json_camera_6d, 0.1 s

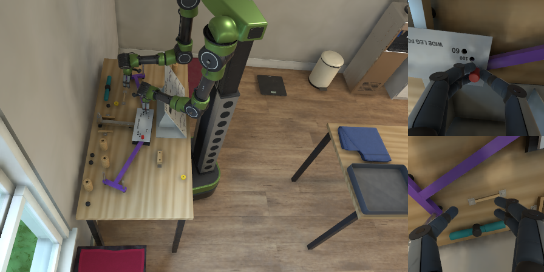R -487 -350 2048, -15 61 77, -9 77 -63, 62, tips 0 -40 146, 12 39 147, -12 39 147. L -363 -174 2001, -13 63 76, -1 -77 64, 7, tips 0 14 145, 12 -9 146, -12 -13 146. Base. Camera 2446, 15 -57 -81
{"right": {"position": [-0.487, -0.350, 2.048], "rotation": [0.984, 0.169, 0.061, -0.093, 0.771, -0.630], "gripper": 0.062, "thumb": [0.000, -0.040, 0.146], "index": [0.012, 0.039, 0.147], "middle": [-0.012, 0.039, 0.147]}, "left": {"position": [-0.363, -0.174, 2.001], "rotation": [-0.991, -0.076, -0.110, -0.011, -0.772, 0.635], "gripper": 0.007, "thumb": [0.000, 0.014, 0.145], "index": [0.012, -0.009, 0.146], "middle": [-0.012, -0.013, 0.146]}, "base": [0.000, 0.000, 0.000]}

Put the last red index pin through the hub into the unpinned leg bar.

{"right": {"position": [-0.487, -0.350, 2.048], "rotation": [0.984, 0.169, 0.061, -0.093, 0.772, -0.629], "gripper": 0.063, "thumb": [0.000, -0.040, 0.146], "index": [0.012, 0.040, 0.147], "middle": [-0.012, 0.040, 0.147]}, "left": {"position": [-0.364, -0.170, 2.008], "rotation": [-0.991, -0.077, -0.110, -0.010, -0.772, 0.635], "gripper": 0.000, "thumb": [0.000, 0.006, 0.142], "index": [0.012, -0.003, 0.143], "middle": [-0.012, -0.005, 0.143]}, "base": [0.000, 0.000, 0.000]}
